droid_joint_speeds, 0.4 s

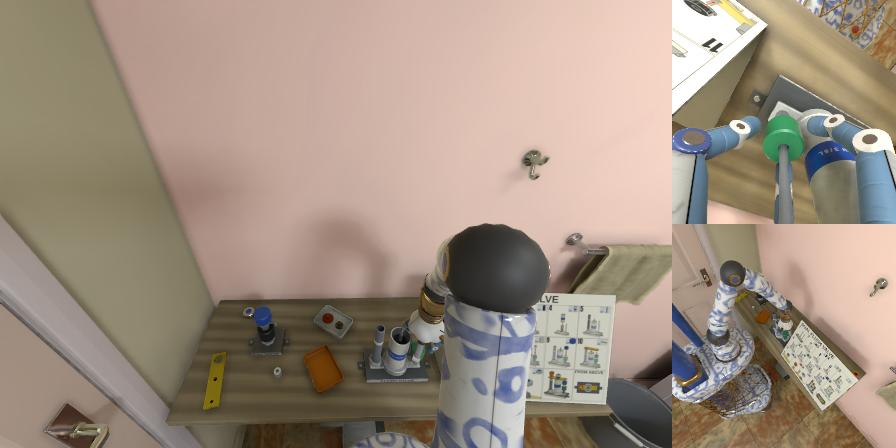R joints 4 23 -12 123 10 36 -114, 417 -89 90, -2 2 -100, 0 100 2, 52, tips 0 -34 147, 29 17 147, -30 17 147. Torso joints 531. Base. Camera 29 150 775, 83 -1 -55, -2 -100 0

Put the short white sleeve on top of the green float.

[-0.06, -0.28, -0.04, -0.09, -0.13, 0.35, 0.11, 0.64, 0.000, 0.000, 0.000, 0.000, 0.000, 0.000, 0.000, 0.000, 0.000, 0.000, 0.000, 0.000, 0.000]
